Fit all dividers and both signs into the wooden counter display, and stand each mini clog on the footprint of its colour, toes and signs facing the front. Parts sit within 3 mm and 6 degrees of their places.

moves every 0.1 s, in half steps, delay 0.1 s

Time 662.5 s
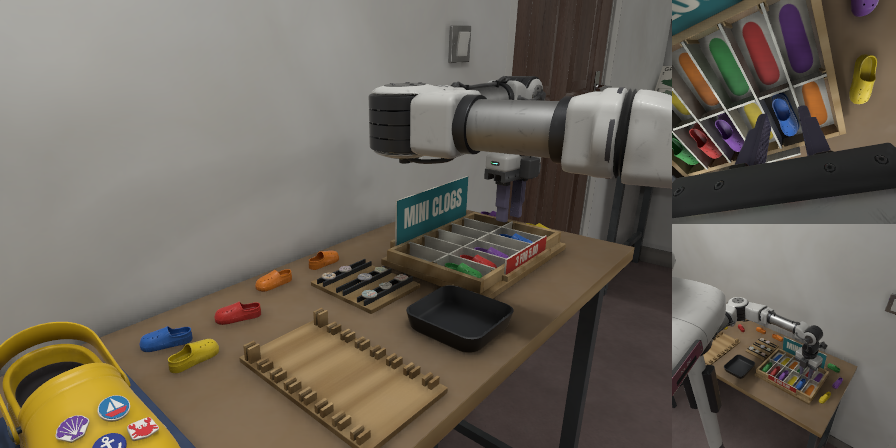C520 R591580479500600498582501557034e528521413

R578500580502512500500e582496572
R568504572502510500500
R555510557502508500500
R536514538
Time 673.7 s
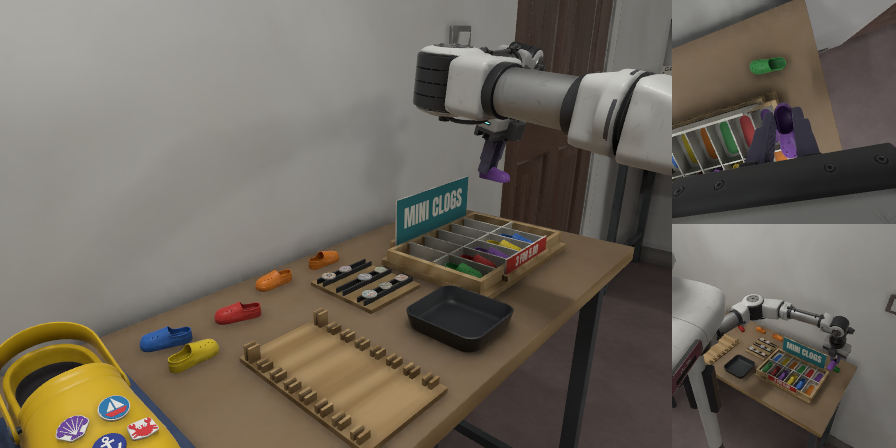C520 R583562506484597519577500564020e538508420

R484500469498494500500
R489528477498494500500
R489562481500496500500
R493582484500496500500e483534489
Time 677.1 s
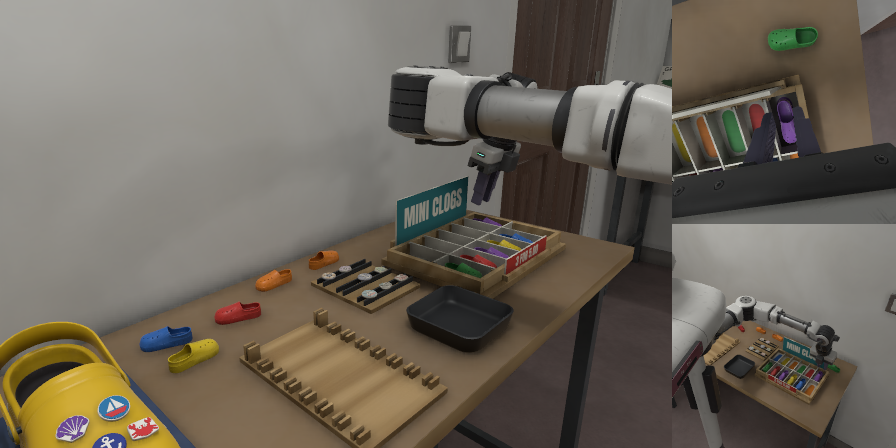C520 R579574498485597519576500565022e532514416

R495426516500528500500
R493450524500540500500
R492470532500554500500
R492490538500566502500e502506504
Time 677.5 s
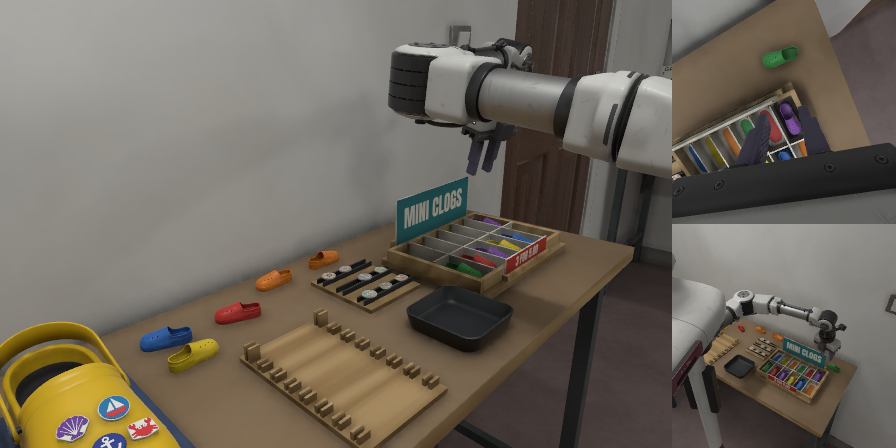C520 R578562503491597522591499541034e532510415

R490502542500576502500e502514504
R490514544500580500500e506522508
R490530544500582500500e509530510
R490540544502584500500
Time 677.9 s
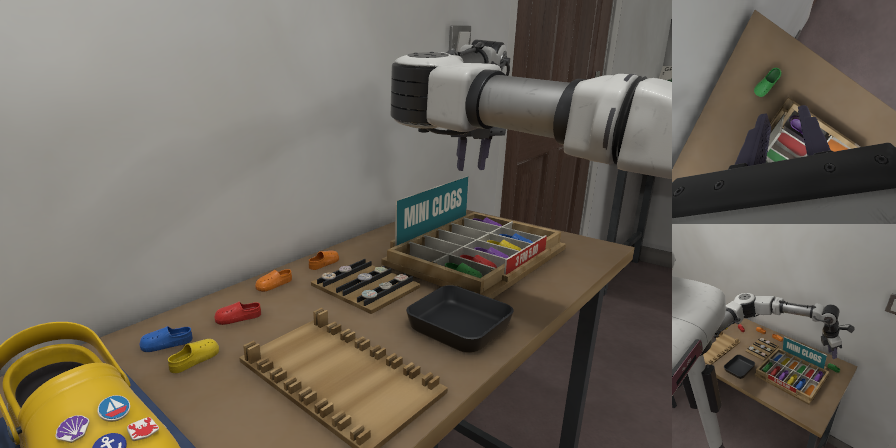C520 R576565512504597523599499486034e533514417

R490550544502584500500
R488552541500580500500
R490550538500576500500
R490546532502566500500e543520530
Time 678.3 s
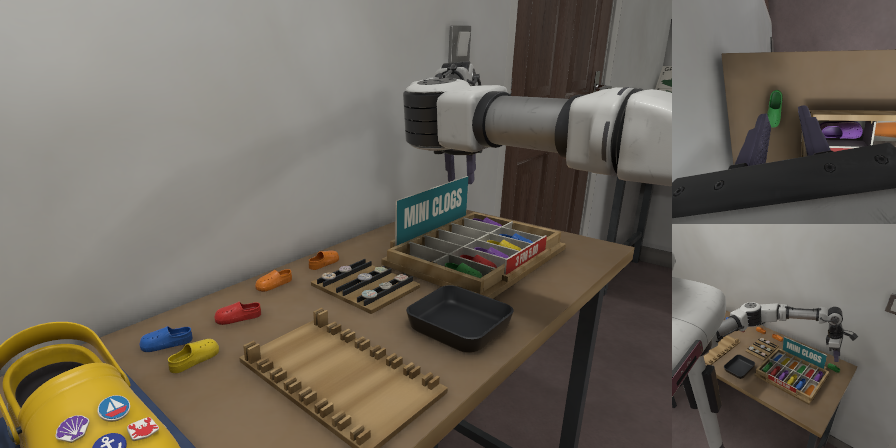C520 R573575521517597517575498433034e540523423

R493544522502550500500
R495536514502530502500
R500530506
R500518502
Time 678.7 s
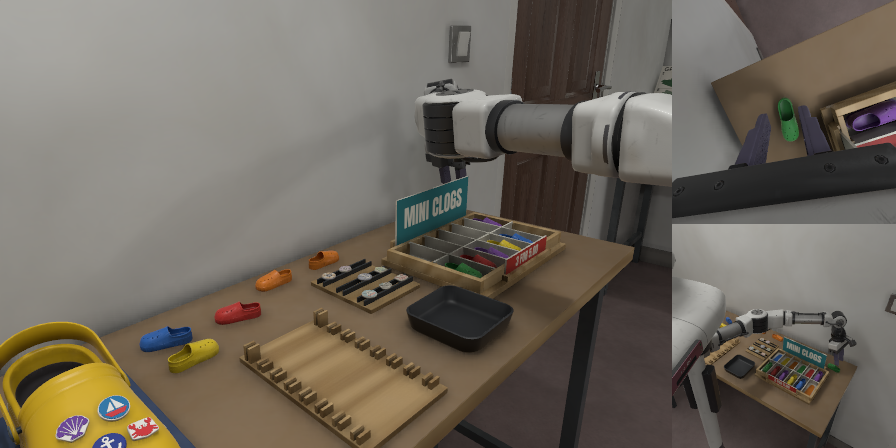C520 R572583524521597513556499417034e546526426

R500508500500500500500
hold
hold
R500500500
hold
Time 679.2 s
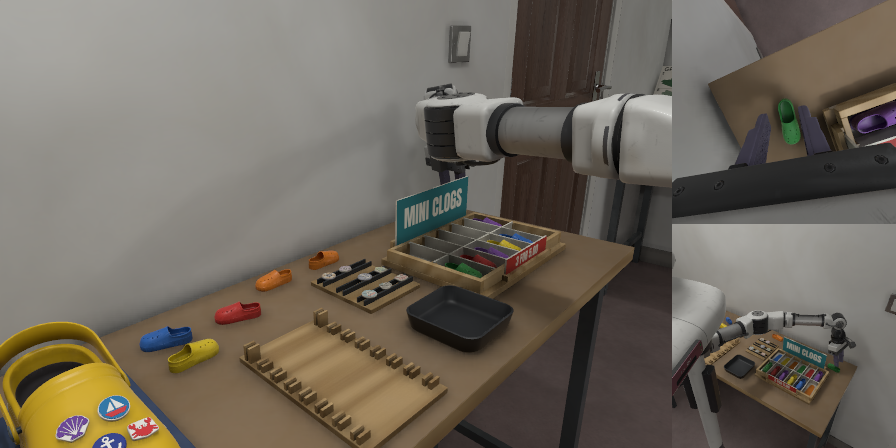C520 R572584524521597513556499417034e546527427

R500506500
R502516500
R502526500
R502534500
R500534500
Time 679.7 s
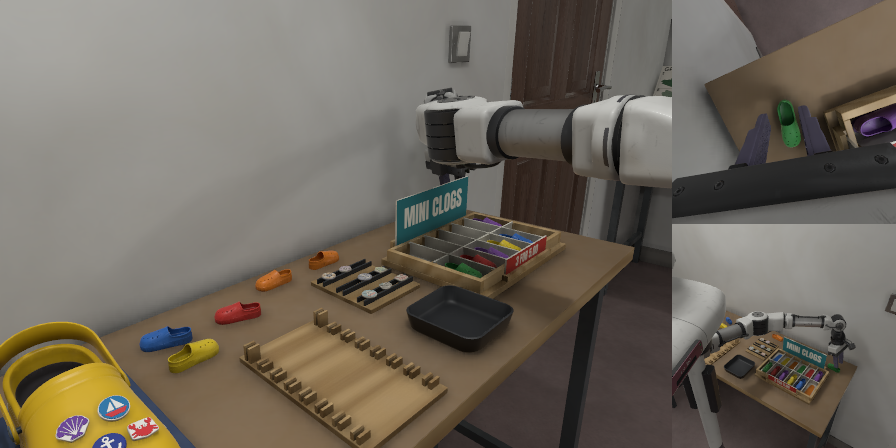C520 R573588524521597513556499417034e547529427

R500528500
R500518500502500500466
R500508500
hold
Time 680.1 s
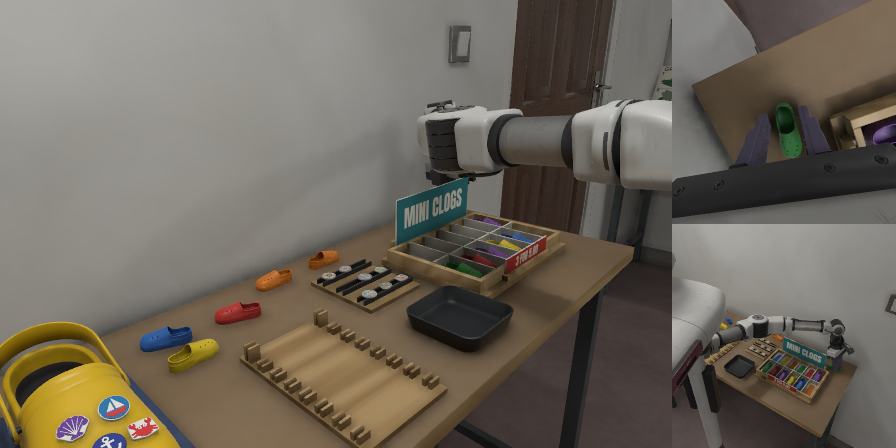C520 R573593524521597514556500417034e546532426

hold
hold
hold
R500492500
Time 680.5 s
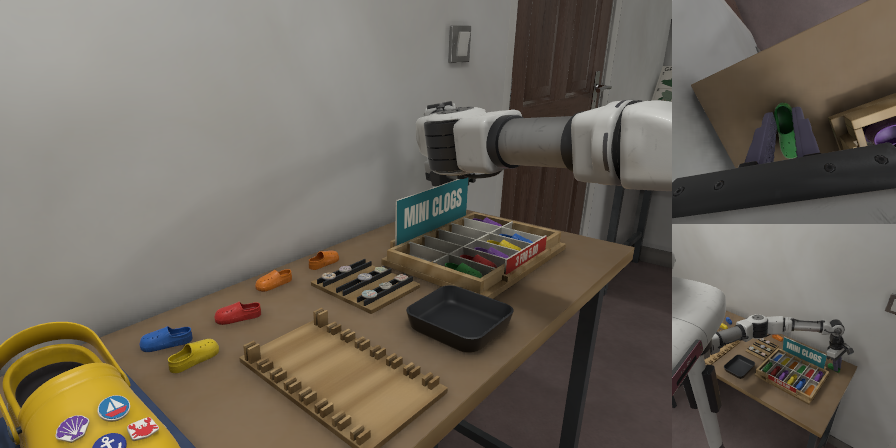C520 R573593524521597514556500417020e546532426

R500480500
R500464500
R500448500e496468502
R500434498498498500500
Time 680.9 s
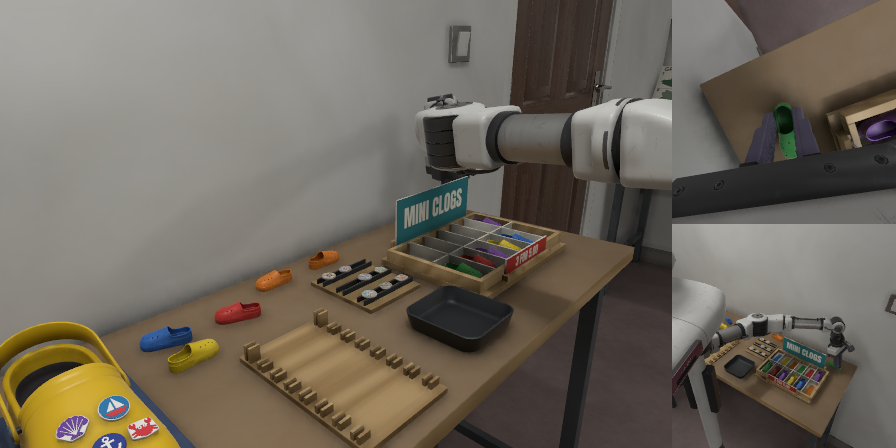C520 R573586524521597514556500417020e546528426

R498426494500494502500
R497422482500478500500
R490416465500458500500
R486416451500442500500e438452453
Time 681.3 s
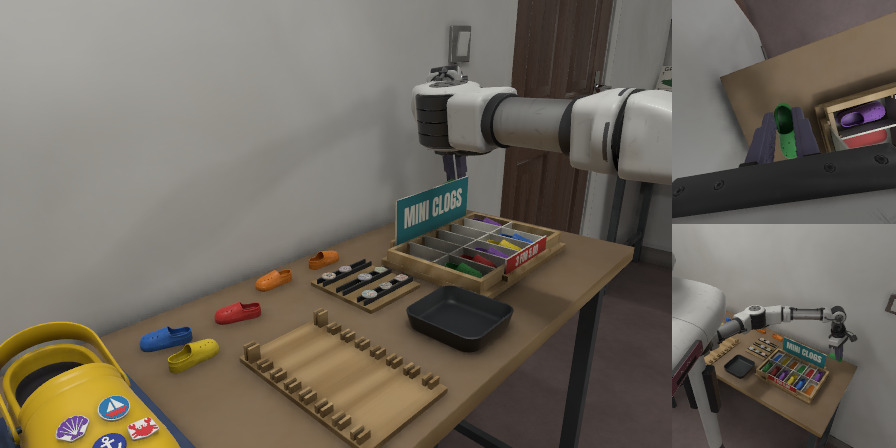C520 R572570520518597517569500427020e539520422

R485426441500430500500e437450445
R483448435498422498500e443460445
R481474431498418498500e449470445
R482496429498416498500e457478450
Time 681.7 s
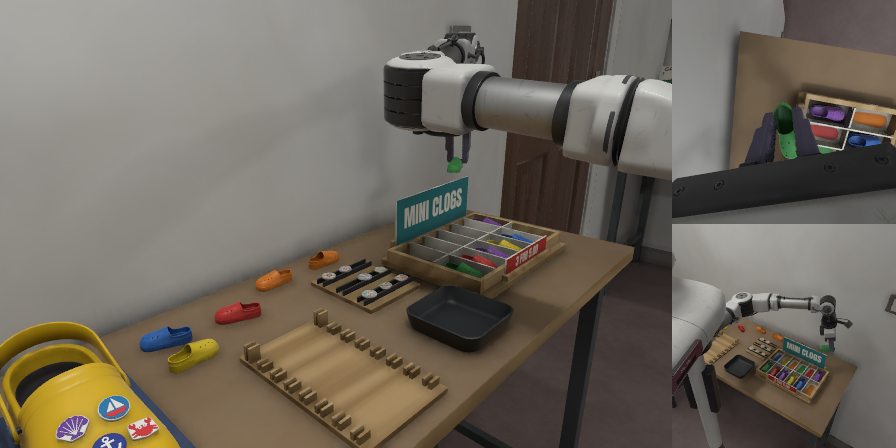C520 R568558507507597524596500473020e527512411

R482502429498416500500e464480454
R482500429498416500500e472478461
R482502429500418500500e476476463
R481508433500424500500e480482467
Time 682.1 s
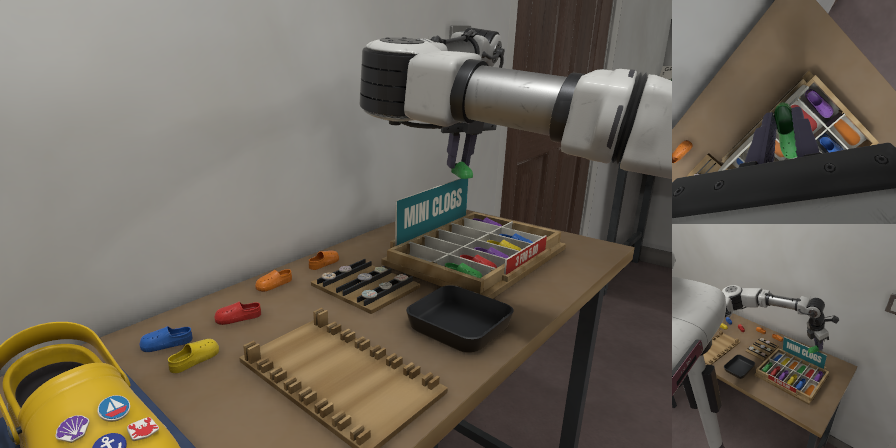C520 R564558492492597523594500533020e520507402

R485518443498436498500e485494477
R490542457498452498500e489508485
R493572474498468500500
R497586484500482500500
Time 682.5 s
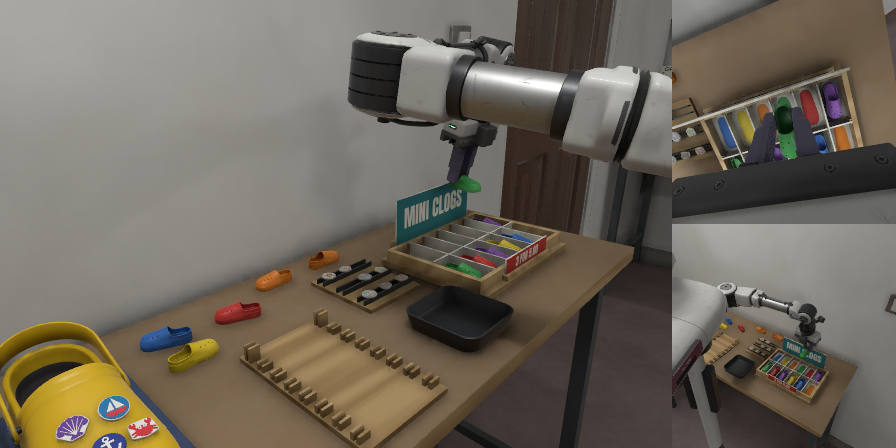C520 R562567483484597518576500565020e518508398

R498582492500490500500
R500564496500494500500
R500542498e500518502
R500522500e498504498
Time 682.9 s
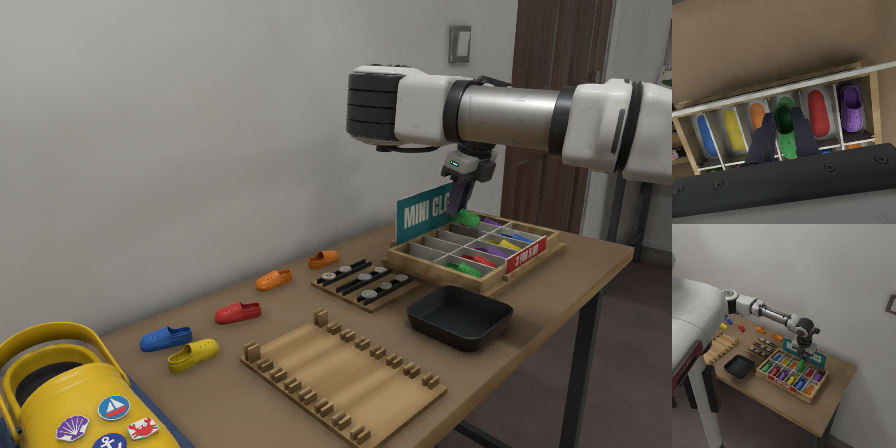C520 R562581481483597517572500569020e517516398

R500508500
hold
hold
R500510500
R500522500
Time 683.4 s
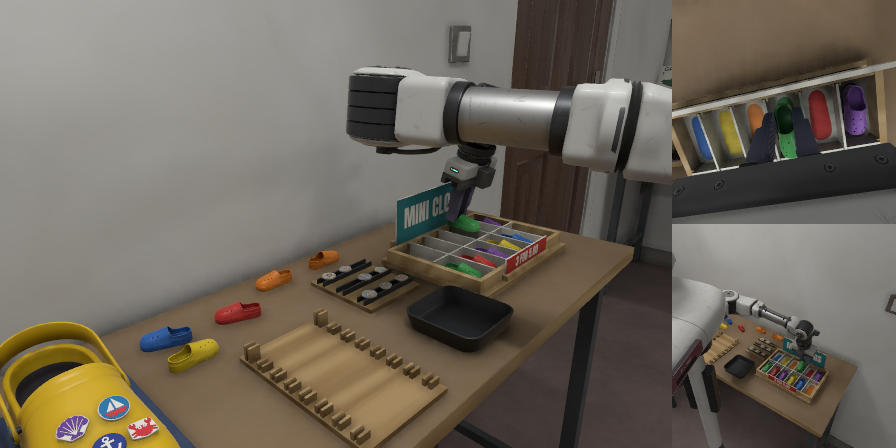C520 R562582481483597517573500569020e517516399

R502528500
R502526500
R500524500
R500518500500500500514
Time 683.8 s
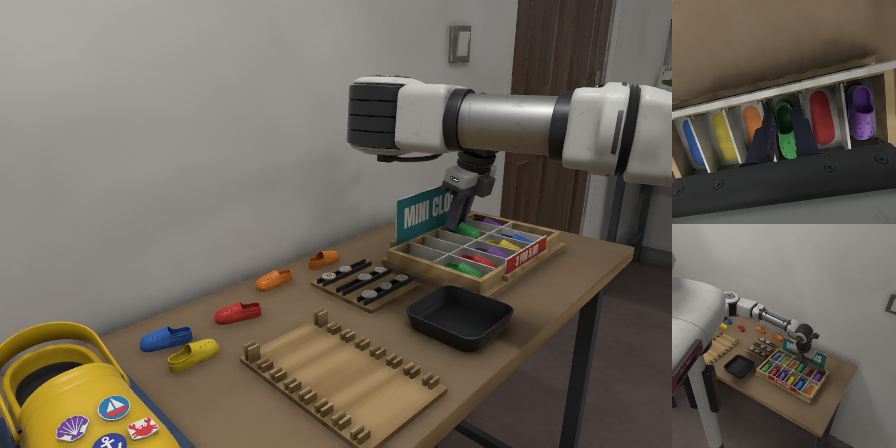C520 R562587481483597517573500569020e517520399

R500512500500500500508
hold
hold
hold
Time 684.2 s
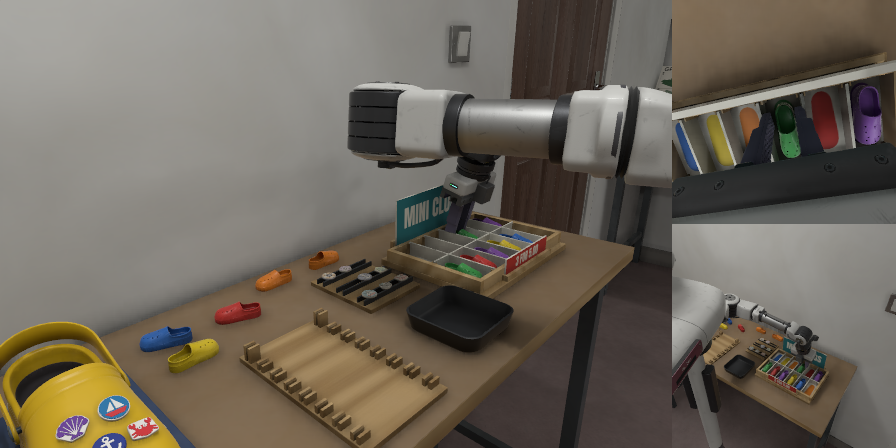C520 R562589481483597517573500569026e517520399

hold
hold
R500502500500500500497
hold
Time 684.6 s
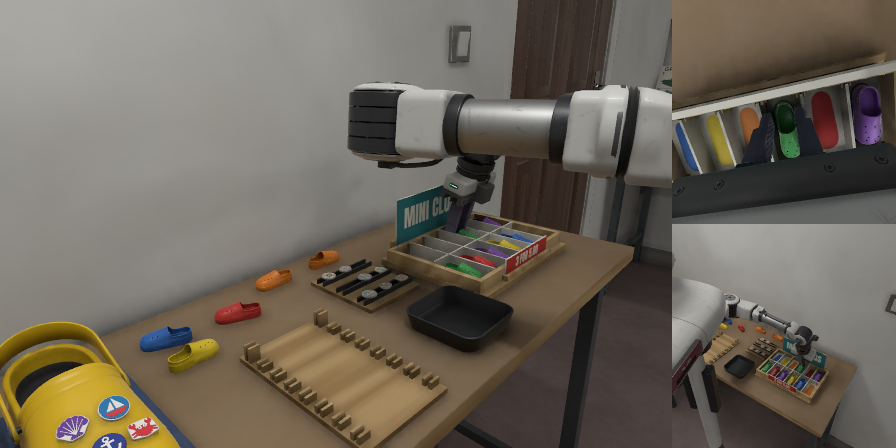C520 R562589481483597517573500569022e517520399

R500494500
R500480500
R498460500e496474494
R496440498e496462492
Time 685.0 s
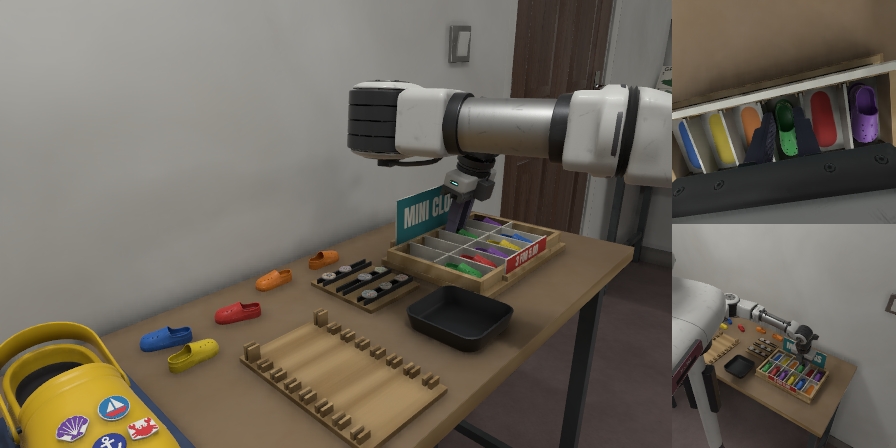C520 R562585481483597517573500569022e517518399

R490420497500494500512e495456488
R482406495500486500500e497452488
R466410490500478500500e495454484
R451432485500468500500e491466478
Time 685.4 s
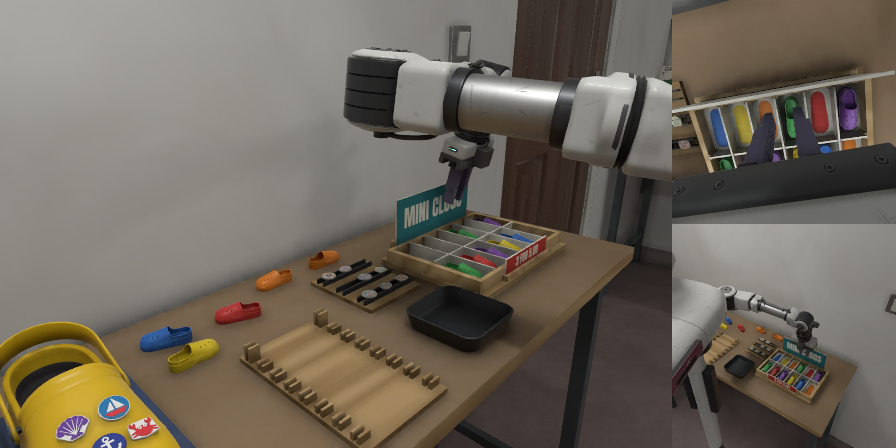C520 R558567480482597516566500575023e516509396

R429458480500456500500e487476471
R407480473500442500500e484486465
R393494469500432500500e482494463
R388500466500426500500e484500467
